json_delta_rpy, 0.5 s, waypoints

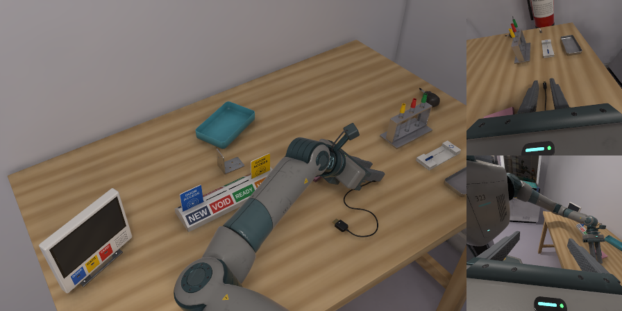R 376 -145 1094, -12 92 -36, 99 15 5, 128. L 716 48 863, 30 -74 -60, -93 -38 0, 30. Base. Camera -47 472 1692, 73 -9 -68, -16 -99 -5

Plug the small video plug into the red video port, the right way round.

{"right": {"position": {"x": -0.1, "y": 0.0, "z": 0.1}, "rotation": {"roll": -0.1, "pitch": 0.0, "yaw": 0.0}}, "left": {"position": {"x": 3.6, "y": -11.3, "z": -27.9}, "rotation": {"roll": 0.1, "pitch": -0.1, "yaw": 0.6}}, "base": {"forward": 0.0, "left": 0.1, "turn_left": 0.0}}
